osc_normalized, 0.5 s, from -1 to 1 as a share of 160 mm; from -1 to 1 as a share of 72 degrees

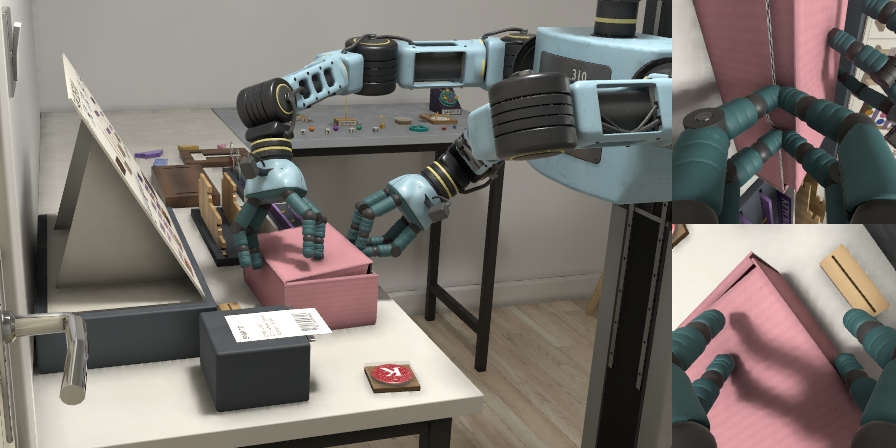R 573 33 91, 0 47 -88, 80 -53 -28, 80, tips 19 -48 131, 19 48 131, -19 48 131, -19 -47 131. L 447 3 90, 81 -3 -58, 58 -2 81, 0, tips 18 2 129, 19 -8 132, -19 -6 131, -19 4 130. Base. Camera 852 1167 508, -29 -91 -30, -96 29 3

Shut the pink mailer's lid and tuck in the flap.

[0.002, 0.006, -0.011, -0.053, -0.005, 0.011, -0.44, 0.000, 0.000, 0.000, 0.000, 0.000, 0.000, 0.000, 0.000, 0.000, 0.000, 0.000, 0.000, 0.001, 0.003, -0.001, 0.000, 0.000, 0.000, 1.00, 0.000, 0.038, 0.022, 0.000, -0.051, 0.040, 0.000, -0.049, 0.037, 0.000, 0.049, 0.037, 0.000, 0.000, 0.000]
